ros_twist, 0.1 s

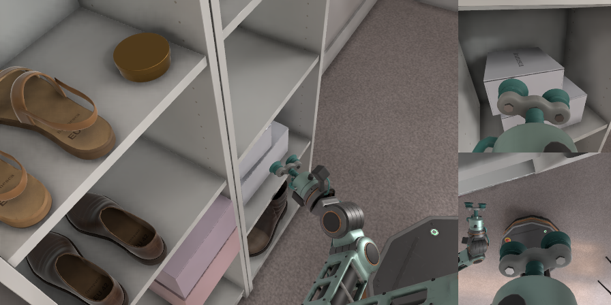R 506 -156 570, 0 0 -100, 0 -100 0, 40. L 538 74 222, 92 -37 -8, -38 -88 -28, 40. Camera 256 593 1062, 39 -46 -80, -83 -55 -8

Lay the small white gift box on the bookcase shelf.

right_twist: {linear: {x: 0.000, y: 0.000, z: 0.000}, angular: {x: 0.00, y: 0.00, z: 0.00}}
right_gripper: {position: 0.040}
left_twist: {linear: {x: 0.036, y: -0.033, z: -0.110}, angular: {x: -0.51, y: 0.03, z: 0.51}}
left_gripper: {position: 0.040}
